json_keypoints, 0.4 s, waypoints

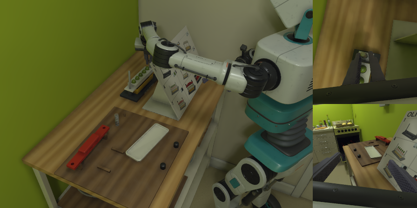R 275 145 156, -17 97 -16, 97 13 -21, 128. L 664 244 103, 30 -28 -91, -67 -74 0, 20. Base. Camera -406 949 885, 63 -44 -64, -56 -83 2
{"right": {"points": [294.5, 28.2, 175.5, 203.0, 135.3, 171.8, 346.4, 154.6, 140.8]}, "left": {"points": [627.6, 277.2, 212.0, 650.7, 229.2, 102.6, 677.6, 259.0, 102.6]}, "base": [0.0, 0.0, 0.000]}

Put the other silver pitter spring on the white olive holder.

{"right": {"points": [294.6, 28.8, 175.9, 203.0, 135.9, 172.2, 346.4, 155.2, 141.3]}, "left": {"points": [627.0, 276.0, 219.2, 648.0, 225.7, 109.5, 680.2, 262.5, 109.8]}}
